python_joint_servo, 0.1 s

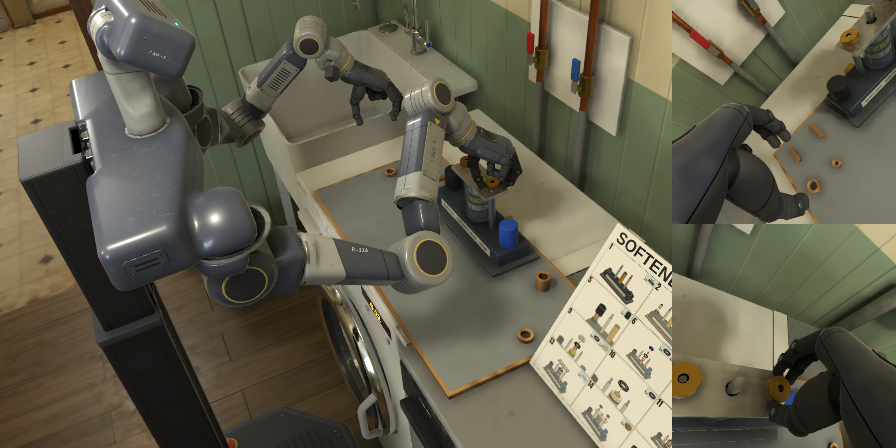R joints 1 69 -49 71 16 -103 62, 614 -45 1028, 0 0 -100, 92 -39 0, 25, tips 14 27 124, 24 68 125, 6 66 125, -9 41 57, -22 40 52. L joints 53 63 -49 105 56 -98 13, 505 253 1065, 0 0 -100, -97 26 0, 60, tips 15 -9 124, 24 -84 125, 7 -85 126, -10 -40 66, -21 -40 59. Torso joints 589. Base. Camera 44 -940 1839, 20 74 -64, 92 -37 -15
right.servo_j([0.024, 1.200, -0.864, 1.242, 0.275, -1.806, 1.090])
right.gripper.move(0.025)
right.move_thumb(0.014, 0.027, 0.124)
right.move_index(0.024, 0.068, 0.125)
right.move_middle(0.006, 0.066, 0.125)
right.move_ring(-0.009, 0.041, 0.057)
right.move_little(-0.022, 0.040, 0.052)
left.servo_j([0.917, 1.099, -0.847, 1.838, 0.977, -1.702, 0.227])
left.gripper.move(0.060)
left.move_thumb(0.015, -0.009, 0.124)
left.move_index(0.024, -0.084, 0.125)
left.move_middle(0.007, -0.085, 0.126)
left.move_ring(-0.010, -0.040, 0.066)
left.move_little(-0.021, -0.040, 0.059)
torso.move(0.589)
base.move(0.000, 0.000, 0.000)

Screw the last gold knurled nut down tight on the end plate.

right.servo_j([0.170, 1.158, -0.863, 1.352, 0.489, -1.593, 0.653])
right.gripper.move(0.029)
right.move_thumb(0.014, 0.026, 0.124)
right.move_index(0.024, 0.070, 0.125)
right.move_middle(0.006, 0.069, 0.125)
right.move_ring(-0.010, 0.041, 0.058)
right.move_little(-0.021, 0.040, 0.052)
left.servo_j([0.918, 1.098, -0.847, 1.837, 0.977, -1.702, 0.225])
left.move_middle(0.007, -0.084, 0.126)
left.move_ring(-0.010, -0.041, 0.065)
left.move_little(-0.022, -0.040, 0.059)
